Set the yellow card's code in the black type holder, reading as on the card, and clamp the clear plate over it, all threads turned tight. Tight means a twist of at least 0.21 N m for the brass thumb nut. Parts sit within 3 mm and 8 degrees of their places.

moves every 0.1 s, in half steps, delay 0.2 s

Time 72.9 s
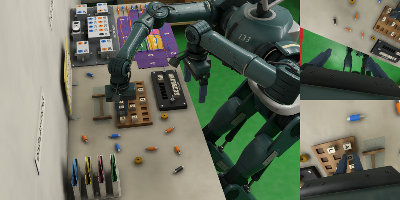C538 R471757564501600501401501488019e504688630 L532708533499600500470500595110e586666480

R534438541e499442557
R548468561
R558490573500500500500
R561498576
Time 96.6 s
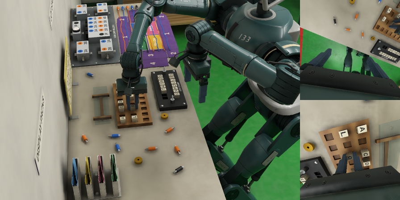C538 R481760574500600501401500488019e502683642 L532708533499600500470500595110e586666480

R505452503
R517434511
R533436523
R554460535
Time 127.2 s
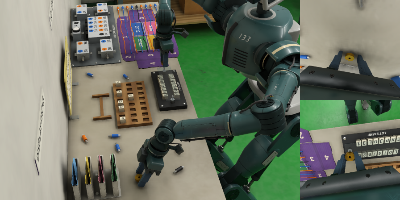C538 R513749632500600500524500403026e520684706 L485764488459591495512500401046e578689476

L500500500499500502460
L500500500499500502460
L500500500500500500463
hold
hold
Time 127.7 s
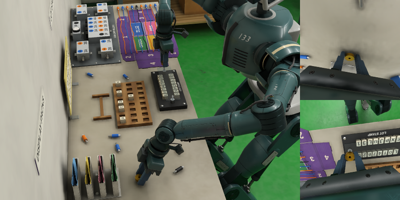C538 R513749632500600500524500403026e520684706 L486764488458591494512500401028e578689475

L500490500
L500472500
L500446504
L503422508
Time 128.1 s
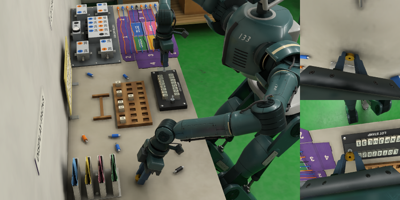C538 R513749632500600500524500403026e520684706 L485763488458591494512500401027e579688475

L509418527500504500500
L520432554500512500500e514466503
L526458579500518500500
L531482593501520498500
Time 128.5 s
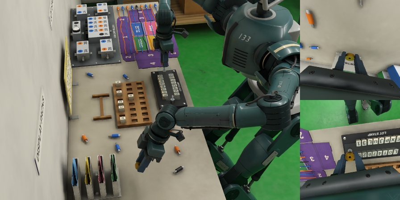C538 R513749632500600500524500403026e520684706 L487747492458591495510500401027e583682475

L533496596501520498500
L533500596500520500500
L532500598500520500500
L532500598500520500500e480482515
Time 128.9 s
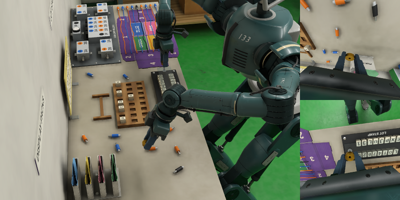C538 R513749632500600500524500403026e520684706 L494743512458591501495499400027e582679476

L534498599500520500500
L533498596500520500500
L533500596501520498500
L533502596501520498500
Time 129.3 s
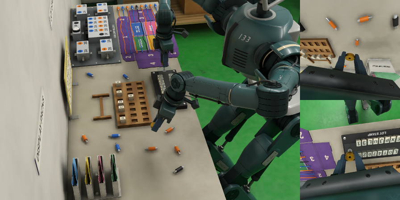C538 R513749632500600500524500403026e520684706 L501743534458591507480499402027e577675480

L533500596500520500500e455482538
L533500596500520500500e455476543
L534498599500522500500
L532500598500522500500
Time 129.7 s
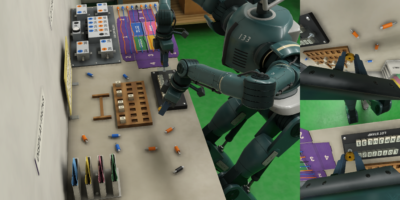C538 R513749632500600500524500403026e520684706 L508743556460591513466499406027e567671488

L531500591500518500500
L528502580500516500500
L520508559500512500500
L511520532500508500500e478504523
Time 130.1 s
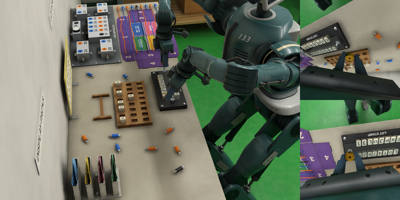C538 R513749632500600500524500403026e520684706 L515743576463591519452499412027e557669499

L504524511e488506510
L502518501e494506504
L500510500e497504501
L500504500
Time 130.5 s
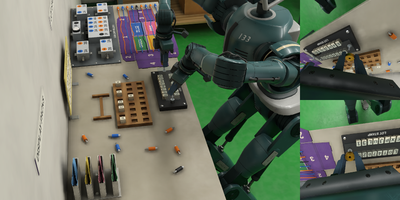C538 R513749632500600500524500403026e520684706 L517747583464591520448499415027e553670502

L500502500
hold
hold
hold
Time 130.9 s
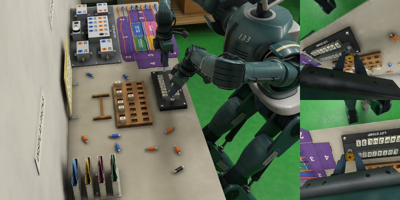C538 R513749632500600500524500403026e520684706 L518748583464591520448499415027e553670503

R500502500 L500502500
R500506500 L501506503
R500510500 L504508506
R501510498 L505508504
R501508498 L502508501
R500506500 L500506500
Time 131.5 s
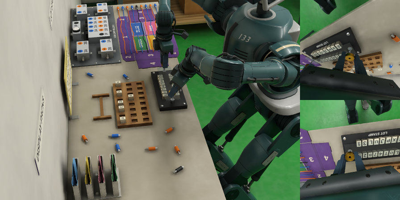C538 R513750632500600500524500403026e520685706 L518750584464591520448498415027e552671503

hold
hold
R502500501
L502500501
hold
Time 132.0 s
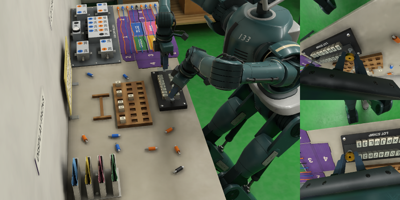C538 R513751632500600500524500403026e520685706 L518750584464591521448499415027e552672503

L499502502
R498500499
L498500499
L499500497
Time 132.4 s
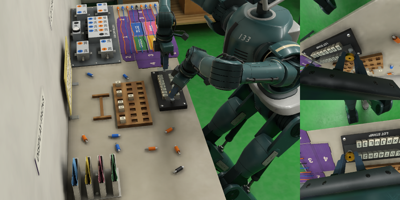C538 R513751632500600500524500403026e520685706 L518751584464591521448499415027e551672504

hold
R500502500
L500502500
R502504501 L500504500
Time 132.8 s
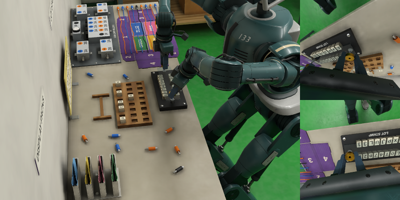C538 R513751632500600500524500403026e520685706 L518751584464591521448499415027e551672503

R502506501 L500506500
R500508500 L500506500
R500506500 L500506500
hold
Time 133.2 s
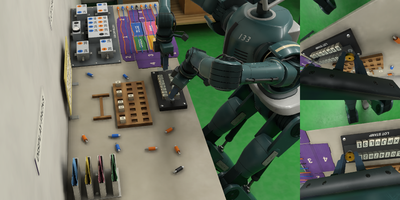C538 R513752632500600500524500403026e520686706 L518752584464591521448499415027e551673504

R500500500
hold
hold
L500500500500500500510
L500500500500500500509
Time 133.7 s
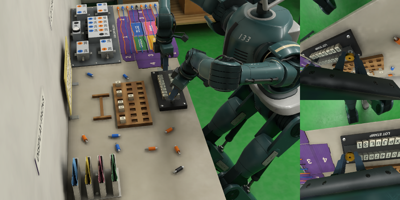C538 R513753632500600500524500403026e520686706 L518752584464591521448499415027e551673504

hold
hold
L500500500497500496500
L498500499490500484500
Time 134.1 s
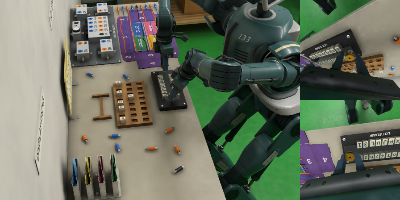C538 R513753632500600500524500403026e520686706 L518752584464591521448499415036e551673504

L498498499484500474500
L500498500482500469500
L500500500480500468500
L499502502480500468500
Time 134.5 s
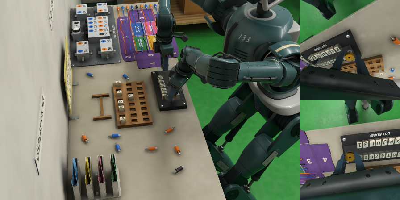C538 R513753632500600500524500403026e520686706 L518752584480597511448499415036e548672509

L501502503484500474500e480502541
L502500501492500485500
hold
hold
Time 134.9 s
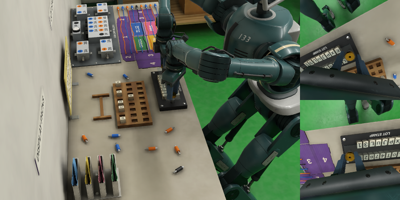C538 R513753632500600500524500403026e520686706 L518753584498600500447499415036e544672517

R500500500500506500500 L500500500500500500464
R500500500500518500500
R500500500500550500500
R500500500500584500500e500494500
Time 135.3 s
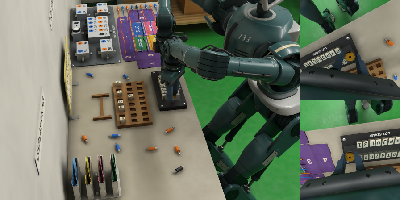C538 R513753632500600500520500402025e520686706 L518753584499600500447499415028e544672517

R500500500500600500500
R500500500498604499500
R500500500498604499500e502498501 L500502500500504500500
R500500500500604500500 L500502500500514500500
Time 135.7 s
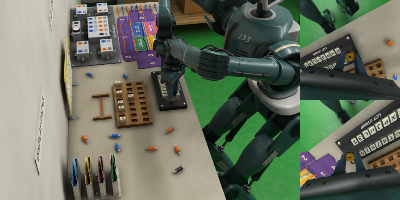C538 R513753632500600500450500413025e520686706 L518753584499600500447499415027e544672517

R500500500500604500500 L500502500500540500500
R500500500498604499500e503496499 L500502500500566500500
R500500500498604499500 L500502500500578500500
R498500499500604500500 L500502500500580500500
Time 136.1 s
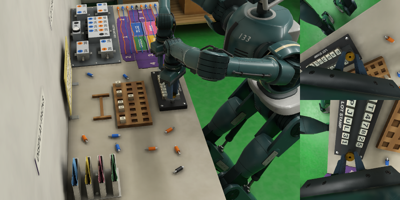C538 R513753632501600500407501464025e520685706 L518753584499600500431499428027e543674516

R498500499500604500500e499496497 L500502500501580498500
R498500499499604502500 L500502500501580498500
R498500499500604500500 L500502500501580498500
R498500499500604500500e501494498 L500502500501580498500e498512495
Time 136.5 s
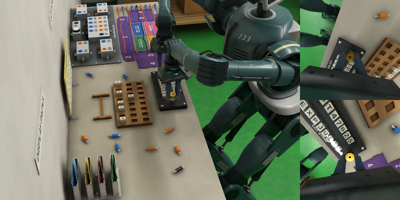C538 R513753632500600500408500540025e520684706 L518753584499600500402499479027e543677515

R498500499500604500500 L500502500501580498500
R498500499500604500500 L500502500501580498500
R498500499499604502500e501494498 L500502500501580498500
R498500499499604502500 L500502500501580498500
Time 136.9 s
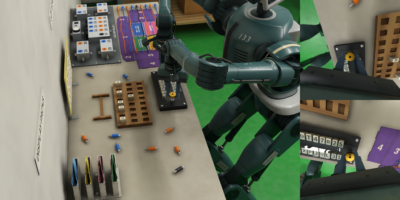C538 R513753632500600500463500593025e520684706 L518753584499600501407498538027e543680513

R498500499498604499500 L500502500501580498500e498510499
R498500499498604499500 L500502500501580498500
R498500499500604500500e499494497 L500502500499580497500
R498500499500604500500 L500502500499580497500
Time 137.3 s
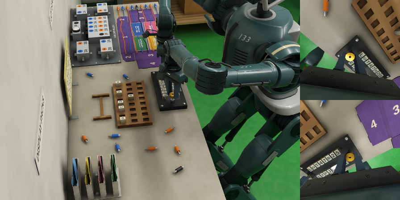C538 R513753632500600500548500588025e520683705 L518753584499600502452498588027e542683513

R498500499499606502500 L499502502501580498500
R500500500499598502500e501494498 L499502502501580498500
R500500500498560499500 L499502502501580498500
R500500500498522499500 L499502502501580498500e498506499
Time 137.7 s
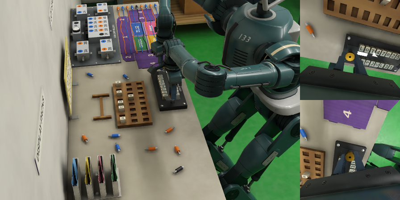C538 R513753632500600500593500538025e520682705 L518753584501600501502499600027e542685512

L499502502501580498500
L499502502501580498500
L499502502503580499500
L499502502503574499500
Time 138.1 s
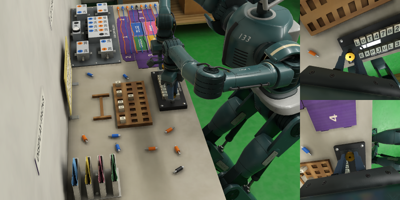C538 R513753632500600500598500520025e520681705 L518753584502600500559499581027e541687513

L499502502503546499500
L499502502501518498500
hold
hold
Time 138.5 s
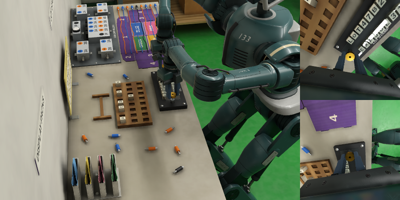C538 R513753632500600500598500520025e520681705 L518753584501600499587499549027e541688513

L500500500500500500500
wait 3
R500500500499500502511 L499500502502486501510
R500500500500498500500 L499502502502468501509
R500500500500488500500 L499502502500436500500
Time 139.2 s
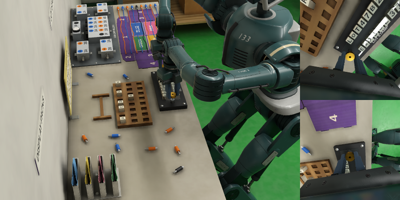C538 R513753632500600500598500521025e520681705 L518753584501600499587499549027e541688513

R500500500500472500500 L500500500500408500500
R500500500500440500500 L500498500499394502500
R500500500500408500500 L500500500499390502500
R500500500499392502500e501498498 L500500500500388500500e504486502
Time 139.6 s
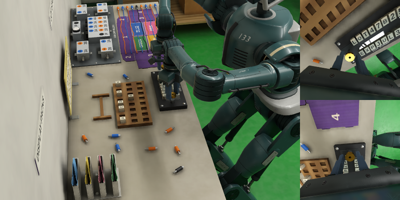C538 R513753632500600500593500536036e520682705 L518753584501600501550499587036e541687512

R500500500499390502500 L500500500500388500500
R500500500502390501500 L500500500499390502500
R499502502502390501500 L500500500499390502500
R500502500500388500500 L500500500499390502500
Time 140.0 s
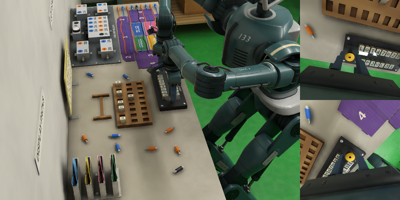C538 R513753632500600499540501592036e520683705 L518753584501600502469499595036e542685512

R500500500500390500500e500500500 L500500500500390500500e502482505
R500500500500390500500 L500500500500390500500
R500500500500390500500 L500500500499390502500
R500500500502390501500e499502502 L500500500499390502500
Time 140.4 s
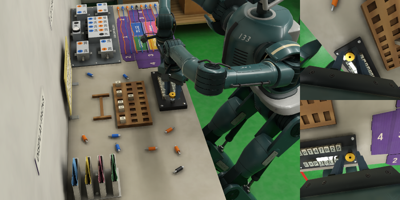C538 R513753632500600500459500591036e520683706 L518753584499600501409499542036e542681513

R500498500502390501500 L500500500500390500500
R500498500500388500500 L500500500500388500500
R500500500500390500500e502500501 L500500500497388501500e502478510
R500502500500390500500 L500500500497390501500
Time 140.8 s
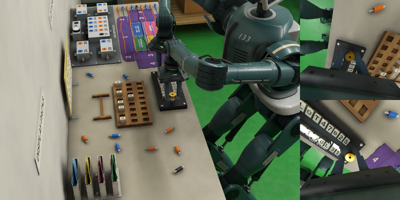C538 R513753632500600500405500531036e520685706 L518753584499600501408499461036e543678514

R500500500500390500500 L499498497499390502500
R500500500500390500500e500502500 L500500500499390502500
R500500500500390500500 L500500500499390502500
R500500500502390501500 L500500500499390502500e505476513
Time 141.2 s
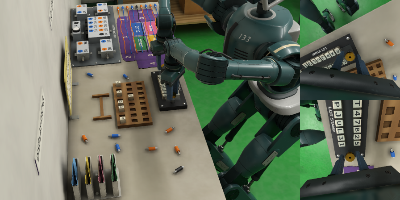C538 R513753632500600500418500442036e520685706 L518753584499600499477499403036e543674517

R500500500502390501500 L500498500500390500500
R500500500500388500500e500500500 L500500500500390500500
R500500500500390500500 L500500500499390502500
R500500500500390500500 L500500500499388502500
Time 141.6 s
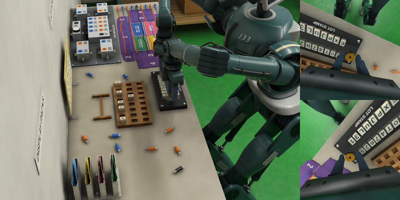C538 R513753632500600500477500403036e520686706 L518753584500600499547499412036e544669519

R500500500500390500500e500502500 L501500498500396500500
R500500500502390501500 L500498500500436500500
R500500500502396501500 L500500500500478500500
R500500500500434500500
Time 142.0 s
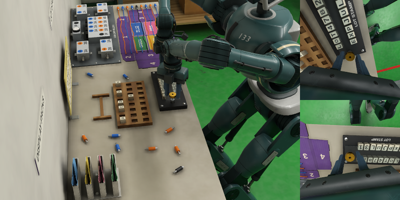C538 R513753632500600500564500424036e519686706 L518753584501600499596499472036e545665522

L500500500
hold
hold
R500502500500506500464 L500500500500500500464
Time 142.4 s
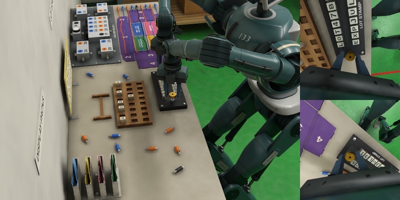C538 R513753632500600500584500445036e519687706 L518753584501600499596499473036e545665522

R500500500500518500500
R500500500500550500500e501492498 L500500500500506500500
R500500500500584500500 L500500500500518500500
R500500500500600500500 L500500500500550500500
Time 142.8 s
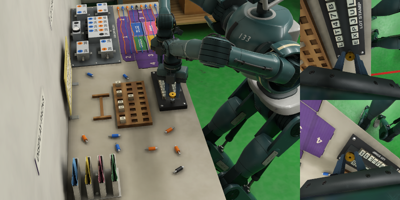C538 R513753632500600500577500437025e519686706 L518753584501600499596499472027e545665522

R500500500498604499500e501496498 L500500500500584500500
R500500500498604499500 L500500500501600498500
R500500500500604500500 L500500500501602498500
R500500500498604499500e500496500 L500500500501602498500e497516492
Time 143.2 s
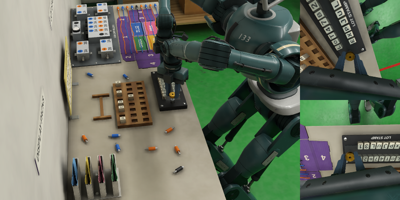C538 R513753632500600500514500401025e519685706 L518753584500600499574499433027e544669519

R500500500498604499500 L500500500501602498500
R500500500498604499500 L500500500500602500500
R501500498498604499500 L500502500500602500500
R501500498500604500500e500492500 L500502500501602498500
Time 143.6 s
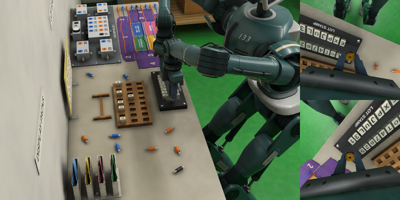C538 R513753632500600500440501420025e520685706 L518753584499600499507499400027e543673517

R501500498500602500500 L500502500501602498500
R501500498499602502500 L500502500501604498500
R499500497499604502500 L500502500501602498500e499514493
R499500497498604499500e502494501 L500502500501602498500
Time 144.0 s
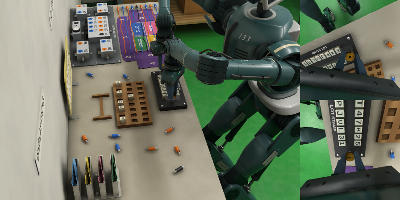C538 R513753632500600500401501484025e520685706 L518753584498600500436499423027e543677515

R498500499497604501500 L500502500501602498500
R498500499499604502500 L500502500501602498500
R498500499500604500500 L500502500501602498500
R498500499500604500500e500494500 L500502500501604498500
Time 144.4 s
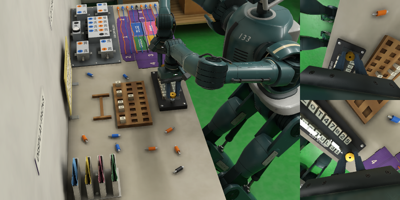C538 R513754632500600500425500566025e520684706 L518753584498600501400498499027e542680514

R498500499499604502500 L500502500502604496500
R498500499499604502500 L500502500502602496500e498510499
R498500499498604499500 L500502500501602498500
R498500499500602500500e500492500 L500502500501602498500
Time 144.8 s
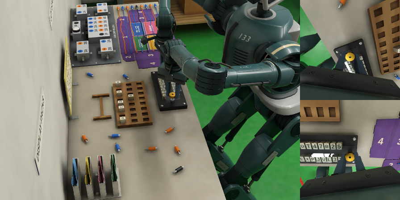C538 R513754632500600500483500599025e520683705 L518753584499600502422499562027e542683512

R498500499499602502500 L500502500501602498500
R498500499499604502500 L500502500501602498500
R498500499500604500500e500494500 L499502502501602498500
R498500499499604502500 L499502502501604498500
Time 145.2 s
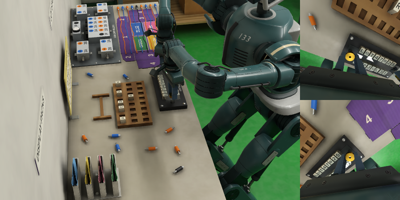C538 R513754632500600500565500576025e520683705 L518753584501600501496499600027e542686512

R498500499499596502500 L499502502500604500500e497504505
R498500499498560499500 L499502502501602498500
L499502502501594498500
R500500500499504502500 L499502502503560499500
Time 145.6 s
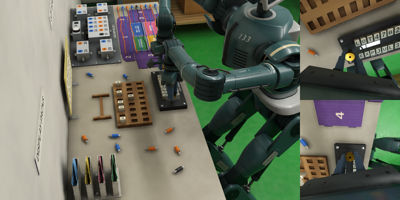C538 R513754632500600501597500525025e520682705 L518753584501600500559499580027e541688512

L499502502502522501500
hold
hold
R498500499500488500511 L499502502500488500510
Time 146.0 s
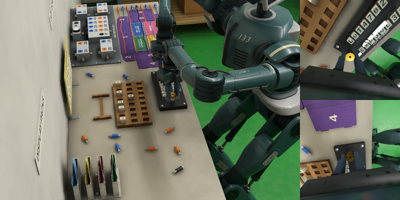C538 R513754632500600500598500520025e520682705 L518753584501600500584499554027e541689512

R498500499500470500500 L499502502500470500500
R500500500500438500500e500496500 L500500500500436500500
R502500501499408502500 L502498501499406502500
R500500500499392502500 L500500500499394502500
